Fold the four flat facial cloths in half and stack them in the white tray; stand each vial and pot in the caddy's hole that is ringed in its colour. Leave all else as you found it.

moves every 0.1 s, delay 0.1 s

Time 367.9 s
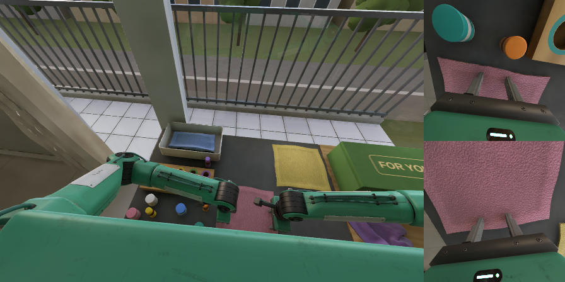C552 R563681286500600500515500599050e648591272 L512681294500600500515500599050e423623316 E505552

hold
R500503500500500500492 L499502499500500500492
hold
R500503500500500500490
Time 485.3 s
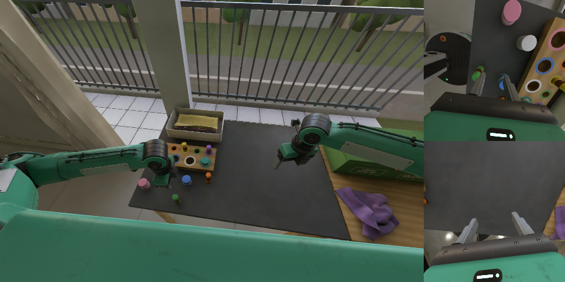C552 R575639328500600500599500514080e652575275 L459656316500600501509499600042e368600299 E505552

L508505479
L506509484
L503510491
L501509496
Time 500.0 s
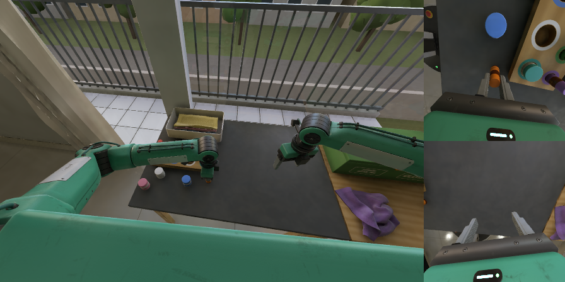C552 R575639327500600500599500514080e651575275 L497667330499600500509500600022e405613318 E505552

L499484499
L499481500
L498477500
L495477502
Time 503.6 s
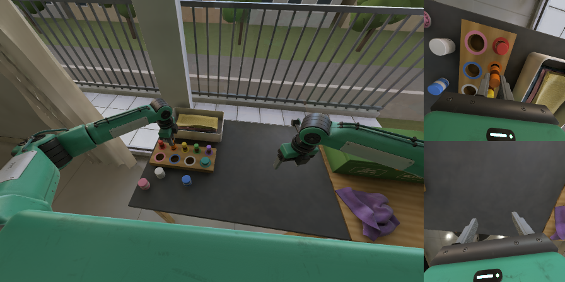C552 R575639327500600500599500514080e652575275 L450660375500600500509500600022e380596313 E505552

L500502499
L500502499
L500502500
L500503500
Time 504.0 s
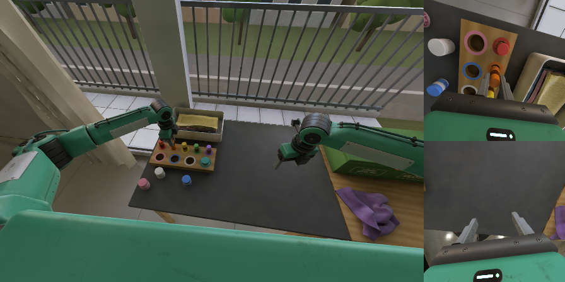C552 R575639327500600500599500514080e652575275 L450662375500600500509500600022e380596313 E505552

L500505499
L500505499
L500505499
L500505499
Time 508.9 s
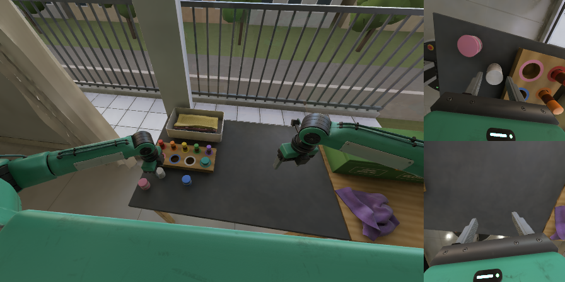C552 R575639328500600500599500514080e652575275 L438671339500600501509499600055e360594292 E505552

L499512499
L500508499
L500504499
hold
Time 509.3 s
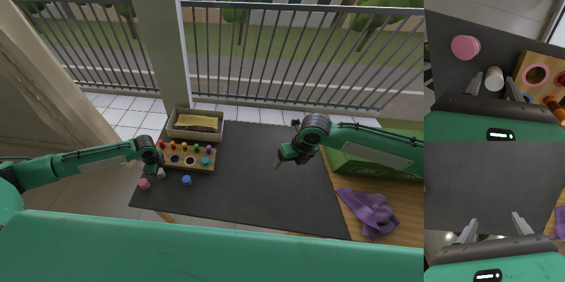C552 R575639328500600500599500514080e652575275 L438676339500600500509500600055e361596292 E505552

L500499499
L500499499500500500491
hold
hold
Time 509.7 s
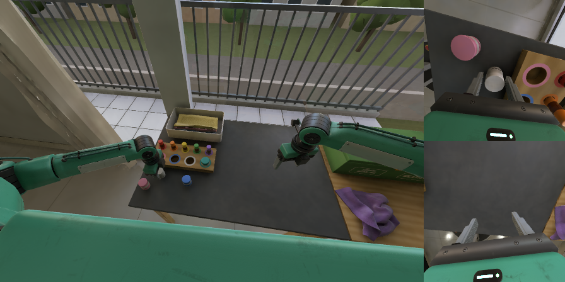C552 R575639328500600500599500514080e652575275 L438676339500600500509500600046e361597292 E505552

L500499499500500500491
hold
L500499499500500500491
hold
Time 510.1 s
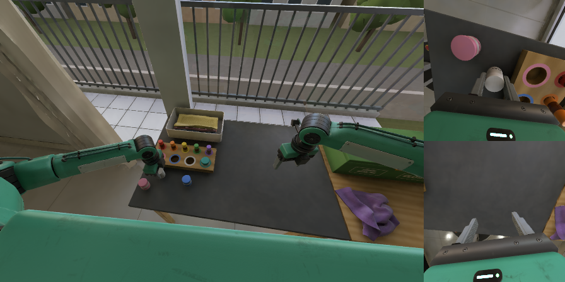C552 R575639328500600500599500514080e652575275 L438676339500600500509500600039e361597292 E505552

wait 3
L500496500
L500493500
L500490499
L501487499
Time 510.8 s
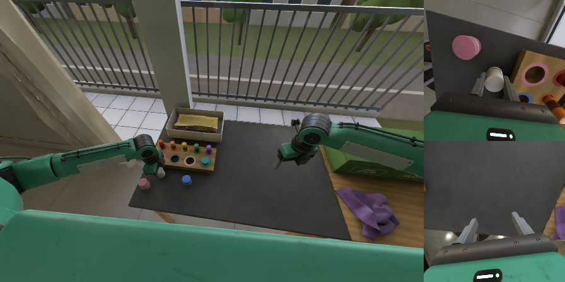C552 R575639328500600500599500514080e652575275 L438674339500600500509500600039e361596292 E505552

L500483499
L500481499
L505480501e501493507
L511481505
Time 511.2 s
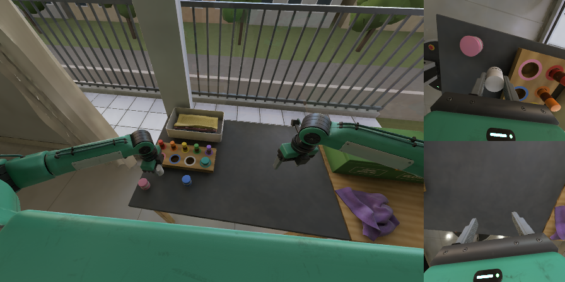C552 R575639328500600500599500514080e652575275 L438667339500600500509500600039e360594292 E505552

L519488509
L526496512
L529499513
L529499513
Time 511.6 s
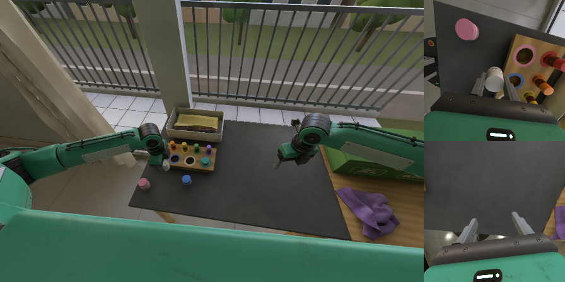C552 R575639328500600500599500514080e652575275 L447663343500600500509500600039e365595298 E505552

L529499512
L529499512
L529499513
L528499513
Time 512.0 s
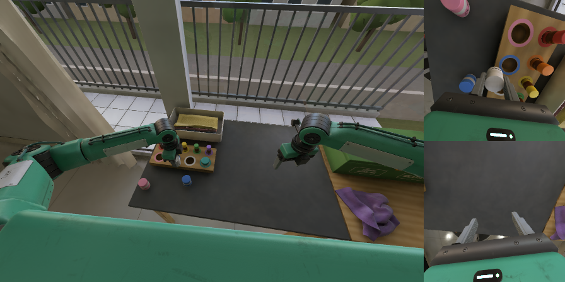C552 R575639327500600500599500514080e652575275 L460663349500600500509500600039e375600307 E505552

L525499511
L522500510
L517504508
L511507505
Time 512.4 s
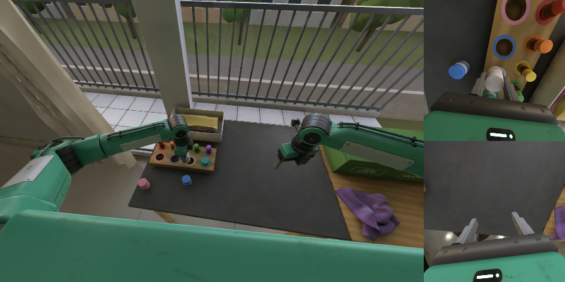C552 R575639327500600500599500514080e651575275 L470664354500600500509500600039e385603314 E505552

L506508501
L502507500
hold
L499501499
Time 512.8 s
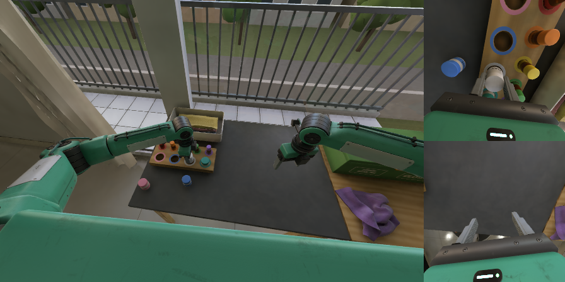C552 R575639327500600500599500514080e651575275 L473667355500600500509500600039e389605315 E505552

hold
L499499499
hold
L500499499
hold
L500500499
L499501499
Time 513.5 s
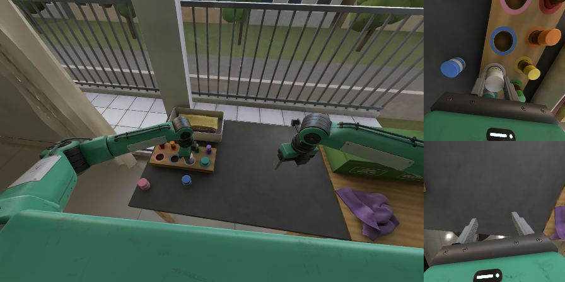C552 R575639327500600500599500514080e651575275 L473667355500600501509499600039e389605315 E505552

L499502499
L499503499
L500503499
L500504499
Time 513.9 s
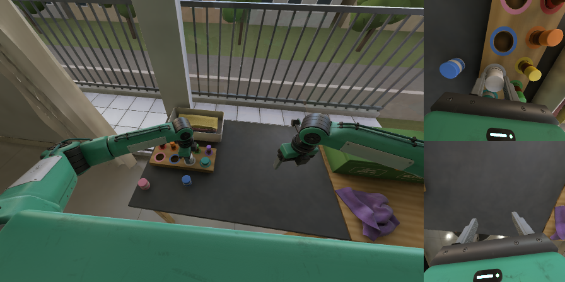C552 R575639327500600500599500514080e651575275 L472669355500600501509499600039e389606315 E505552

L500504499
L500504499
L500504499
L500505499
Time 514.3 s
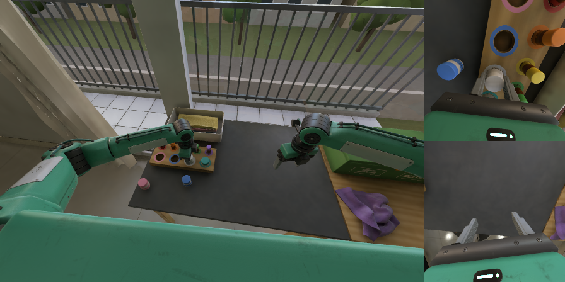C552 R575639327500600500599500514080e651575275 L473671355500600500509500600039e389606314 E505552

L499505499
L499504500
L499503500
hold
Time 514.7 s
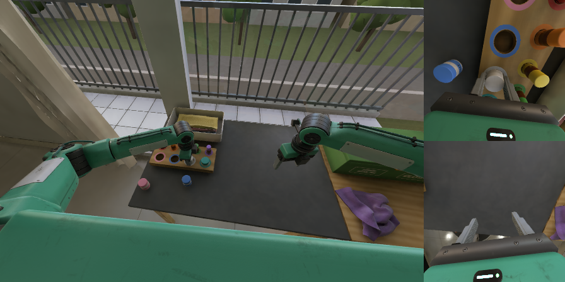C552 R575639327500600500599500514080e651575275 L472673355500600500509500600039e389607314 E505552

L500500499
hold
hold
L500500499499500500511
hold
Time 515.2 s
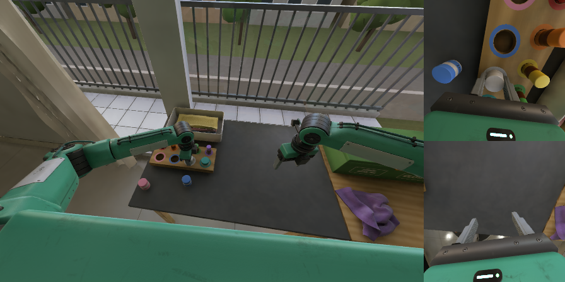C552 R575639327500600500599500514080e651575275 L472674355499600501509499600040e389608314 E505552

hold
hold
L500499500
L500496500
L500491500
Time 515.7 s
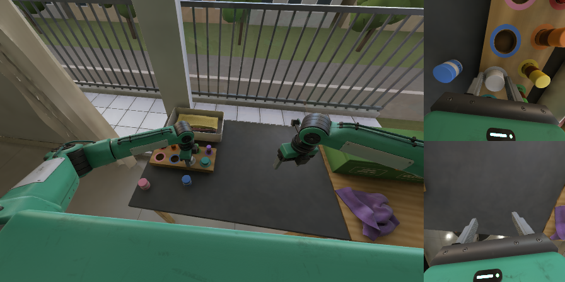C552 R575639328500600500599500514080e651575275 L473673355499600500509500600050e390608314 E505552

L499486499
L499484499
L499484499e498492504
L499487499e498492504
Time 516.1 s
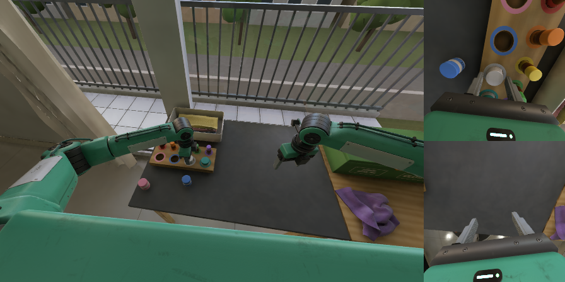C552 R575639327500600500599500514080e651575275 L473668355500600500509500600050e389606315 E505552

L499489499
L500493499
hold
hold
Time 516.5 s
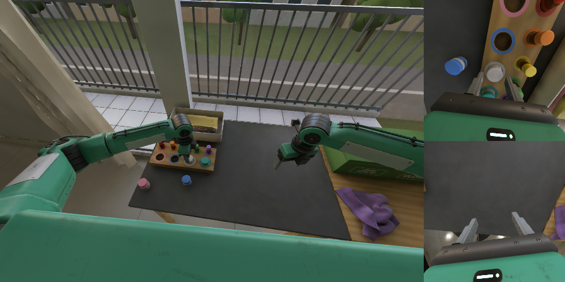C552 R575639327500600500599500514080e651575275 L472664355500600500509500600050e388603316 E505552

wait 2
L499499492
L499499483
L498499473
L498498466501500500505
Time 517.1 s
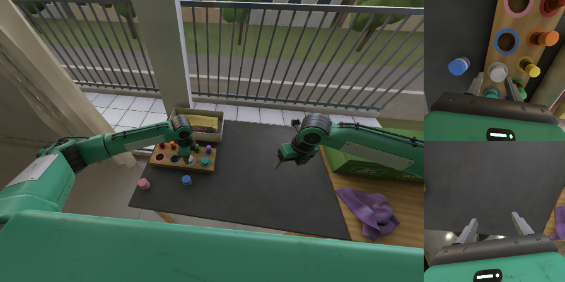C552 R575639327500600500599500514080e651575275 L472664352500600500509500600050e387604315 E505552

L498498462
L499499461
L499502466
L498505472
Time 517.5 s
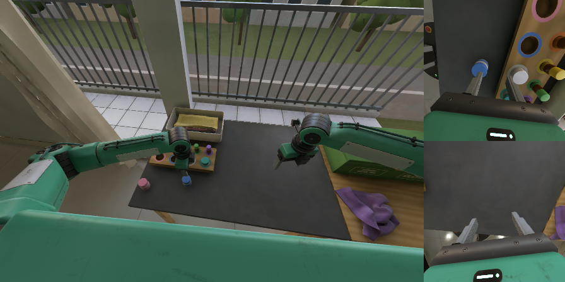C552 R575639327500600500599500514080e652575275 L472664337500600501509499600055e383605310 E505552

L499508483
L500510491
L500507497
hold
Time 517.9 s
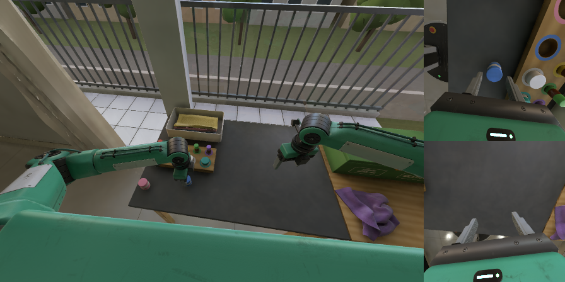C552 R575639328500600500599500514080e651575275 L472667329500600501509499600055e381608307 E505552

hold
hold
L499504499
L499510499
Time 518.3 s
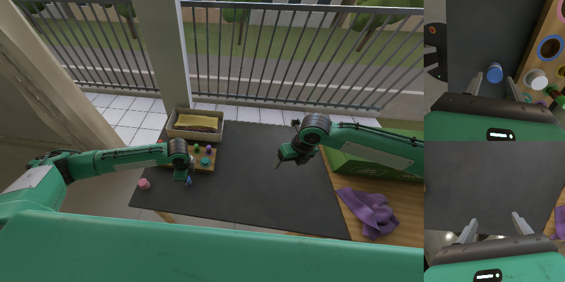C552 R575639328500600500599500514080e651575275 L472668328500600501509499600055e381608307 E505552

L499513499
L499514499
L499512500
L500508500
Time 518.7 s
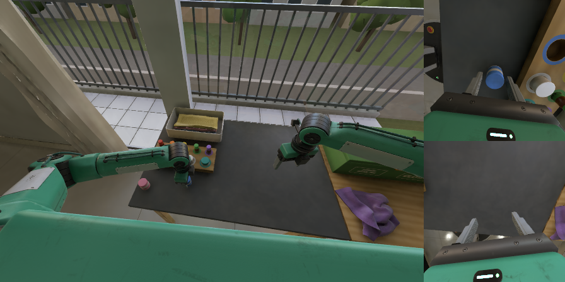C552 R575639328500600500599500514080e651575275 L471674328500600500509500600055e381610306 E505552

L500504499
hold
hold
L500499500500500500491
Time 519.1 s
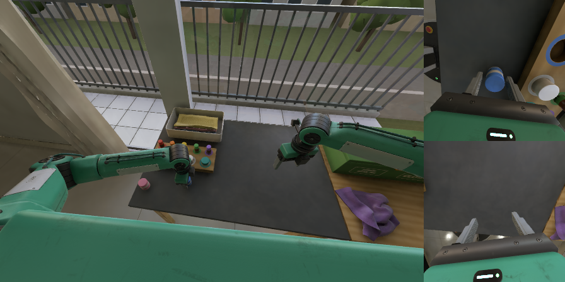C552 R575639328500600500599500514080e651575275 L471676328500600501509499600055e382611305 E505552

hold
L499499499500500500491
hold
L500500499500500500491
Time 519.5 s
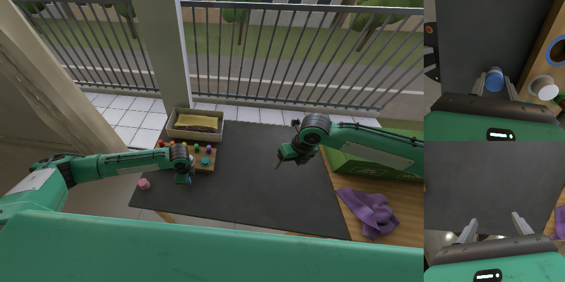C552 R575639328500600500599500514080e651575275 L471676328500600500509500600039e382611305 E505552

hold
hold
hold
L500497499
L500494499
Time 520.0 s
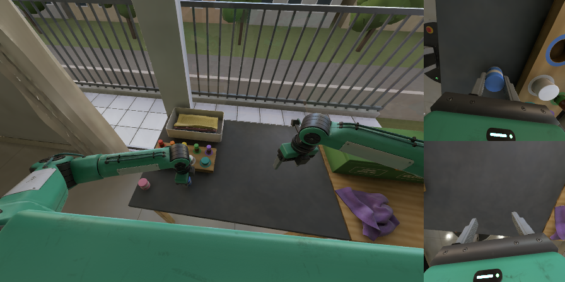C552 R575639328500600500599500514080e651575275 L471676328499600500509500600039e382611305 E505552

L499490500
L499487500
L500484499
L499482499
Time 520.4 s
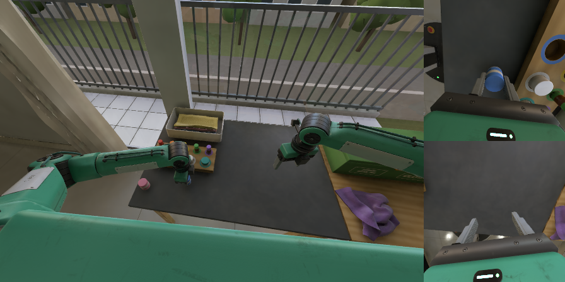C552 R575639328500600500599500514080e651575275 L471671328500600500509500600039e381610306 E505552

L497481502
L494481506
L488487514
L483494520
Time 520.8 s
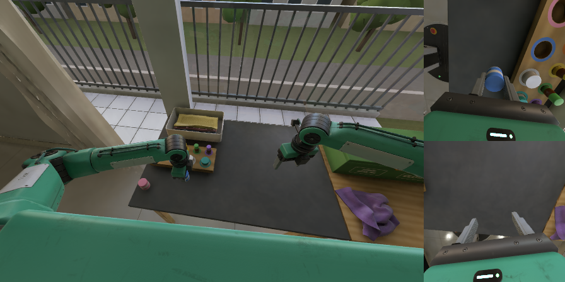C552 R575639328500600500599500514080e651575275 L470664331500600501509500600039e380606307 E505552

L481498522
L480499523
L480499523e491488500
L481499523
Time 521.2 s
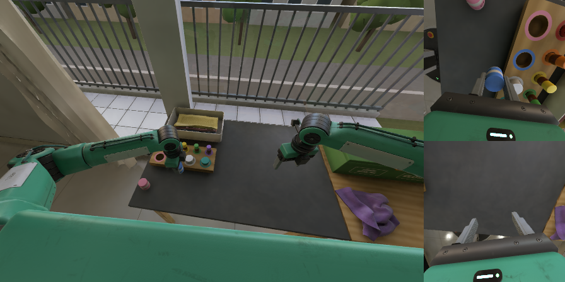C552 R575639327500600500599500514080e652575275 L461663341500600500509500600039e376602306 E505552

L484499524
L487499525
L490500524
L493501521
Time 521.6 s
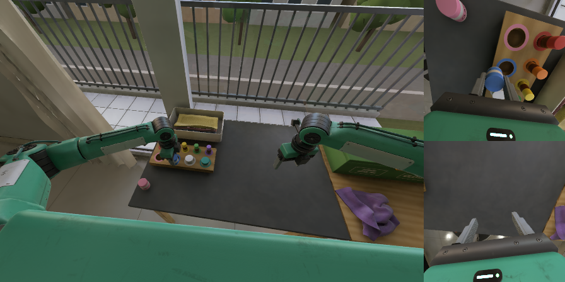C552 R575639327500600500599500514080e652575275 L455663352499600500509500600039e374598307 E505552

L495503516
L497507511
L499508505
L500507501
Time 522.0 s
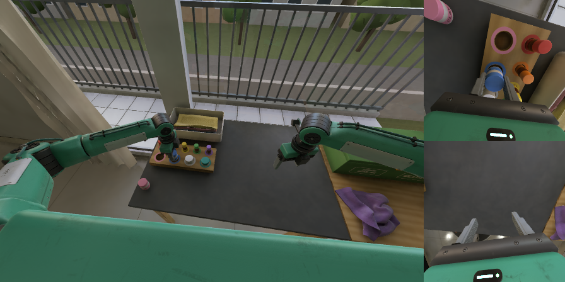C552 R575639327500600500599500514080e652575275 L453666358499600500509500600039e375598308 E505552

hold
hold
hold
L499499499
L498500499
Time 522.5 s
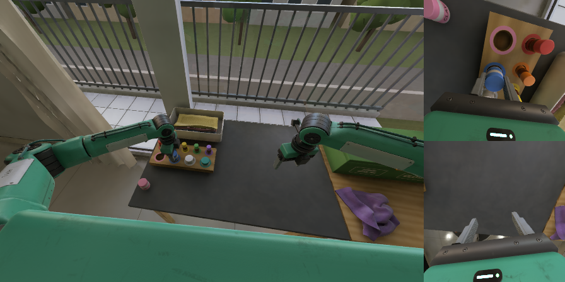C552 R575639327500600500599500514080e652575275 L453667358499600500509500600039e376599308 E505552

L498501499
L499501499
L500502499
L500502499
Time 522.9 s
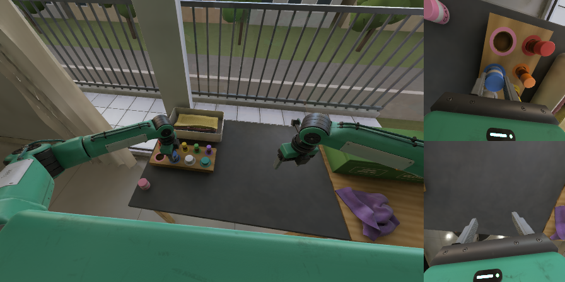C552 R575639327500600500599500514080e652575275 L453668358499600500509500600039e375599308 E505552

L500503499
L500504500
L500505500
L500505499
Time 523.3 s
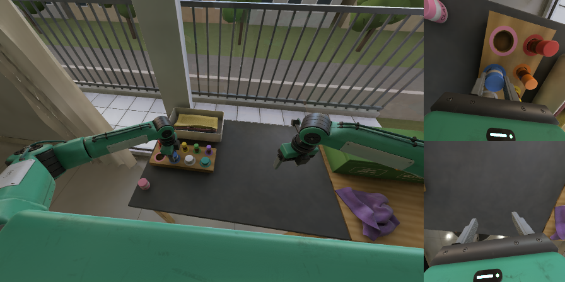C552 R575639327500600500599500514080e652575275 L453670358499600500509500600039e376600308 E505552

L499505499
L499504499
L499504499
L500505499500500500500
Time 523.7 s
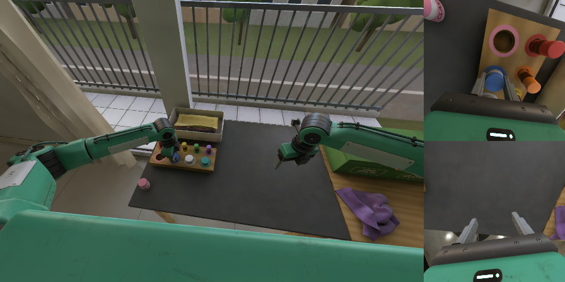C552 R575639327500600500599500514080e651575275 L453672358500600500509500600039e376601307 E505552

L500504500
hold
hold
L500501499500500500512
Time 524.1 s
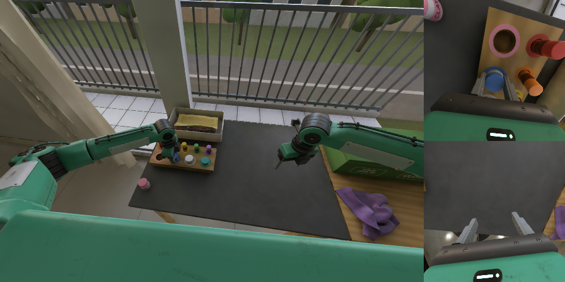C552 R575639328500600500599500514080e652575275 L453673358500600500509500600039e377602307 E505552

hold
hold
hold
L499499500
L499495500
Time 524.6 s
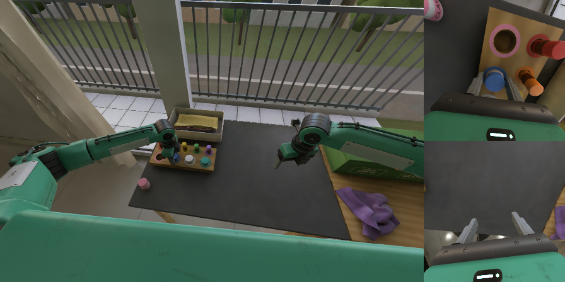C552 R575639328500600500599500514080e651575275 L453673358499600500509500600050e376602307 E505552

L500490500
L500486499
L500485499
L500484499
